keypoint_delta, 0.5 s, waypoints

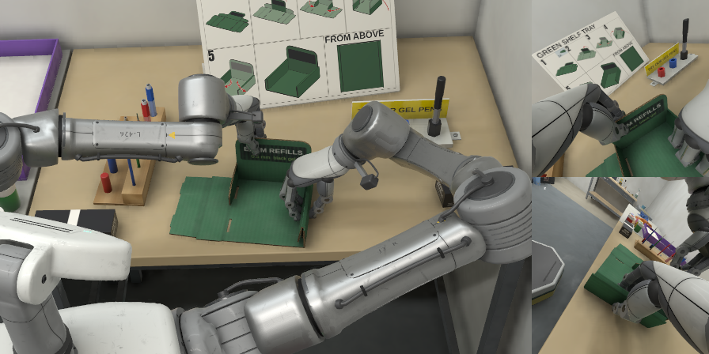R 46 1086 1014, -3 100 1, -99 -3 15, 10, tips 18 44 133, 27 70 136, 7 71 138, -12 70 133. L -51 1012 1115, 19 98 -2, -22 3 -97, 0, tips 18 -45 133, 25 -58 136, 7 -57 134, -12 -56 131. Base. Camera 1107, -2 70 71, 100 3 0

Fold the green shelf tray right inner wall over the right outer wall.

R500502501490500500509501498t504519492i497485496m499485495r500484494 L501509500500500498500501498t505464480i496524488m499511494r500506497 B500500500
